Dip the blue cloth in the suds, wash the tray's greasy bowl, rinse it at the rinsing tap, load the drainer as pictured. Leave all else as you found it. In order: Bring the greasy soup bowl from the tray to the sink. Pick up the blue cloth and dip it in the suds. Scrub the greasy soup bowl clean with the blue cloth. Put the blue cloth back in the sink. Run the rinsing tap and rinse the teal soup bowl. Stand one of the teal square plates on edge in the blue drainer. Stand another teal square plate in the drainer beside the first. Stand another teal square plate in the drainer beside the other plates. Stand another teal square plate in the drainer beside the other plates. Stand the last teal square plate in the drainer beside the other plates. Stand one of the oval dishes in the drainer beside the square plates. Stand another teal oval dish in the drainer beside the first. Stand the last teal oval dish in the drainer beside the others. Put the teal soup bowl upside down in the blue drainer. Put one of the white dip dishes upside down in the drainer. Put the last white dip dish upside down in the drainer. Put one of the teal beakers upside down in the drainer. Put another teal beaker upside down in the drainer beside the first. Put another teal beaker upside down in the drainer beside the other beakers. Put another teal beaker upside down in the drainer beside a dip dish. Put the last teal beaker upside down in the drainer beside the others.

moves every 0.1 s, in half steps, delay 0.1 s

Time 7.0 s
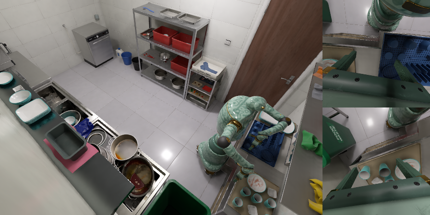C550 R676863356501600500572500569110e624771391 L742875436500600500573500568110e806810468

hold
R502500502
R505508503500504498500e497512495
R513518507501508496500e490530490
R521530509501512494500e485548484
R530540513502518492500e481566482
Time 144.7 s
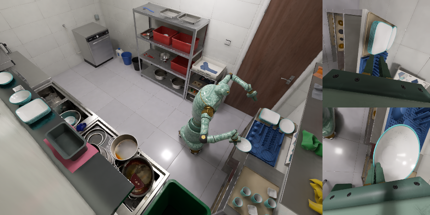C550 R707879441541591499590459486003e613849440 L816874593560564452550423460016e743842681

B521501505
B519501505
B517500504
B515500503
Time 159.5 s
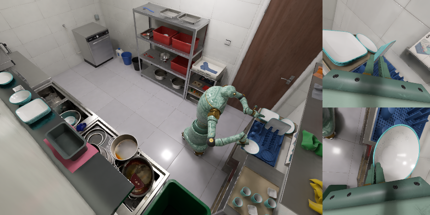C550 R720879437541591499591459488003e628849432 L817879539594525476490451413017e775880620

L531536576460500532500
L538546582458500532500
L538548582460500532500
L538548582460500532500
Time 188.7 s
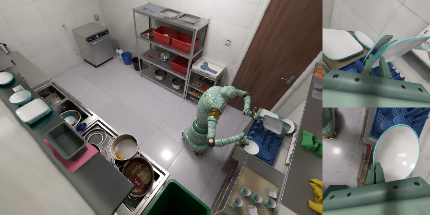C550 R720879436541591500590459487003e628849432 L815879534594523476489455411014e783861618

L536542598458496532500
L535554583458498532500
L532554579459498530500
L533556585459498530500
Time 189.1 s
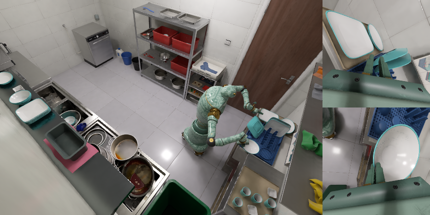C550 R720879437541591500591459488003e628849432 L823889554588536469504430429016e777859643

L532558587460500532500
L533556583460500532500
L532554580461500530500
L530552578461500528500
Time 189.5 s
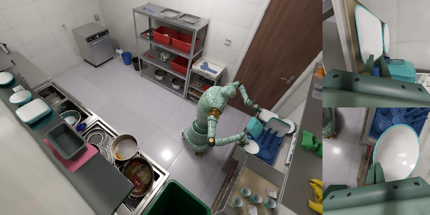C550 R720879437541591499591459488003e628849432 L831903573578545456525414456016e767855661

L527548573464500527500
L521536556473500523500
L512524537483500515500
L506510518490500506500
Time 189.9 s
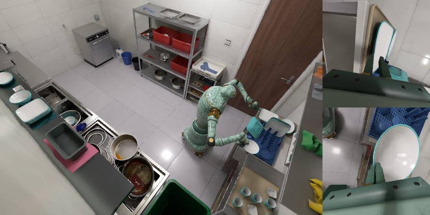C550 R720879437541591499591459488003e628849432 L835910583572547448537412471016e761853668

hold
L500500500
hold
hold
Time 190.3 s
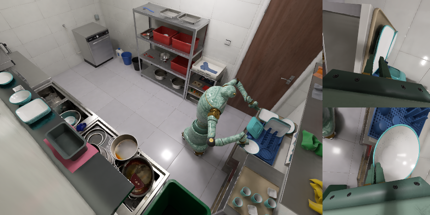C550 R720879437541591499591459488003e628849432 L836910584571547448538412472016e761854668

hold
B496499500
B484498499
B469496499
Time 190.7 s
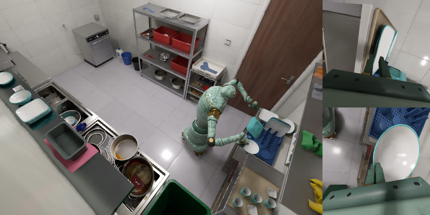C550 R718879437540591500591460488003e626849433 L834911585571547448538412472016e759854669

L493492505500500500500 B458494499
B457494499
L498500500 B466495498
B482497499
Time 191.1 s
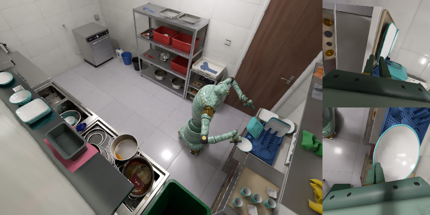C550 R700878444541591499590459487003e610849440 L816910591571547447538412472016e744853675

hold
L504502499
hold
hold
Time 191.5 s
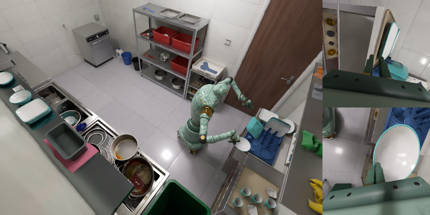C550 R700879444541591499591459487003e608849440 L816910591571547447538412472016e742853675

hold
hold
hold
hold
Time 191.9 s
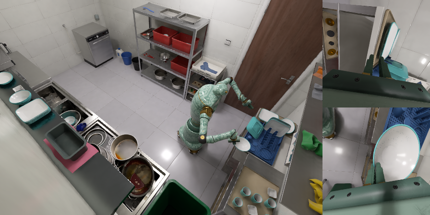C550 R700879444541591499591459487003e608849440 L816910591571547447538412472016e742853675

L497492495505504497510
L496486489510510492500
L492474482517516485500
L489466475525522479500
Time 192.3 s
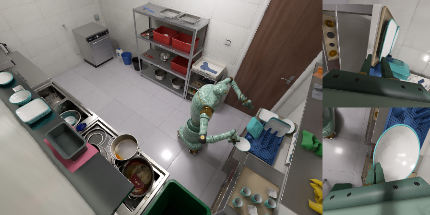C550 R700879444541591499590459487003e608849440 L815907589570547446531412463026e743852675

L488458469530526476500
L489456467532528476500
L487456466532530476500
L486458468532530474500
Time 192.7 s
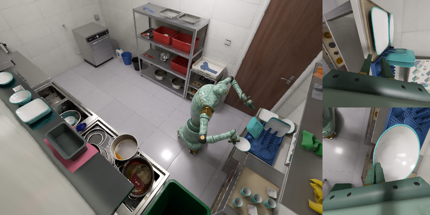C550 R700879444541591499590459487003e608849440 L813899582567548443506420440026e744849674

L487458466532528474500
L487456466532528474500
L487456466532530474500
L486458468532530474500
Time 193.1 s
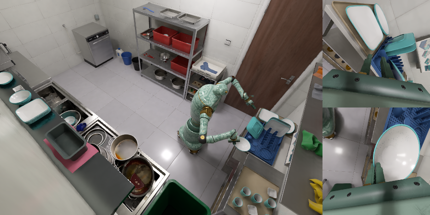C550 R700879444541591499590459487003e608849440 L810889574563549440473441424026e747846672

L486458468532528474500
L486462468532528474500
L487466466532528474500
L486470468532528476500
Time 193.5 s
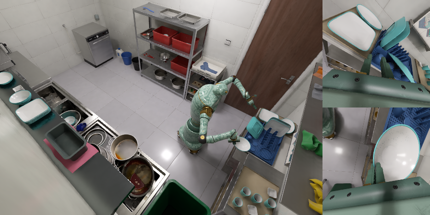C550 R700879444541591499590459487003e608849440 L808882568560552439451464421026e750842668

L486474468534530477500
L486476468532530474500e518474473
L488476469532528474500
L488474469532528474500
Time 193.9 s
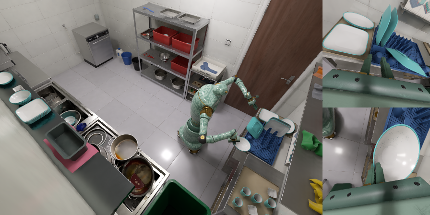C550 R700879444541591499591459487003e608849440 L805877561557556440430494428026e754837663

L486476468532528474500
L486476468532528476500
L486476468532530476500
L488476469532530474500
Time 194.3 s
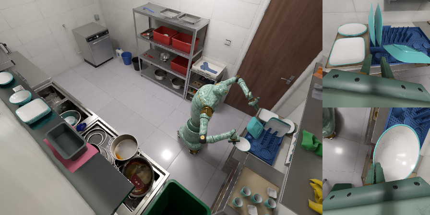C550 R700879444541591499590459487003e608849440 L802872554555560441418523447026e757832657

L488478471532528476500
L489480473527524477500
L492484480520518484500
L494488489515512489500
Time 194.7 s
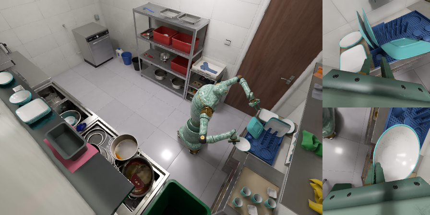C550 R700879444541591499590459487003e608849440 L800868548554562444416545469026e759828651

L495494495507506495500
hold
hold
hold
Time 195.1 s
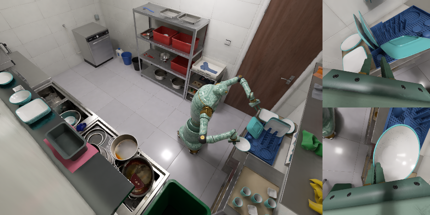C550 R700879444541591499590459487003e608849440 L800867547554563444416548473026e759827650

hold
hold
hold
hold
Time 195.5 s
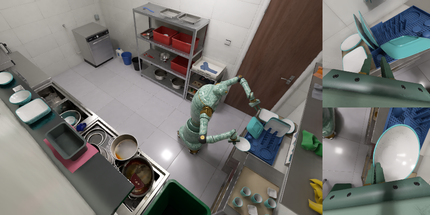C550 R700879444541591499590459487003e608849440 L800867547554563444416548473026e759827650

L498500502
hold
hold
hold
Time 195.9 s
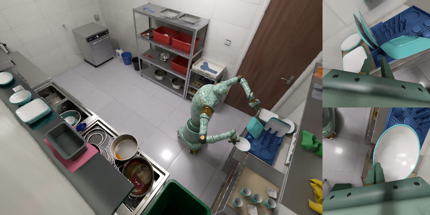C550 R700879444541591499590459487003e608849440 L800867548554563444416548473026e759827650

L490502498504502493504
L478504495507506485500
L461508490512508474500
L450512487516510465500
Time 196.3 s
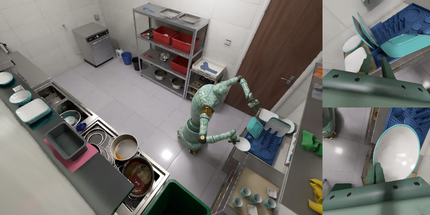C550 R700879444541591499590459487003e608849440 L796868547559560446421558478030e760827649

L440514483517514459500
L435514480517514457500
L437516478518514455500
L438520474520514455500
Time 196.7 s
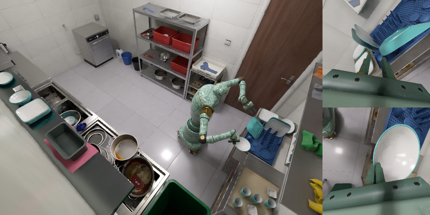C550 R700879444541591499590459487003e608849440 L781872542571544446446584497030e763829640

L444528467520514455500
L449534460520514455500
L452540455520514455500
L455542453520514455500e503542402
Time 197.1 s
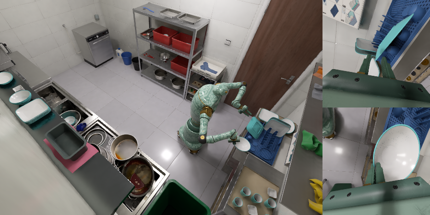C550 R700879444541591499591459487003e608849440 L771879534577530443472595513030e766836622

L457542454517514457500
L458538458517514461500
L468530469513510470500
L478520479508506481500
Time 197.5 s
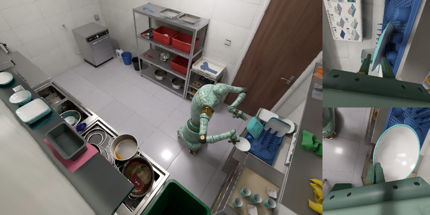C550 R700879444541591499591459487003e608849440 L763887525578514439502597525030e765845606

L488510491504504491500
hold
L500500500500500500500
hold
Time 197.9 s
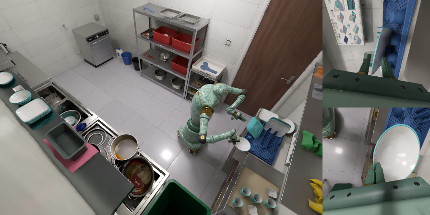C550 R700879444541591499590459487003e608849440 L762888524577512438506596527030e764846603

hold
L500498502
hold
hold
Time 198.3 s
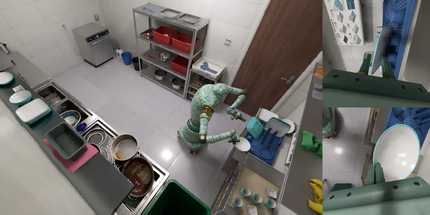C550 R700879444541591499590459487003e608849440 L762888524577512438506596527030e764846603

L505500497500500500494
L512500490
L520500482
L527500477
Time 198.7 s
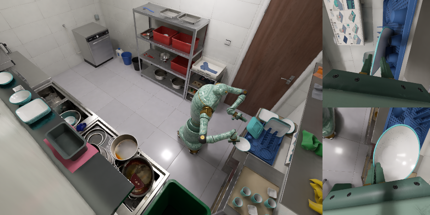C550 R700879444541591499590459487003e608849440 L765888521577512438506596527024e764845602

L532502476
L529502478
L525502481
L519500486
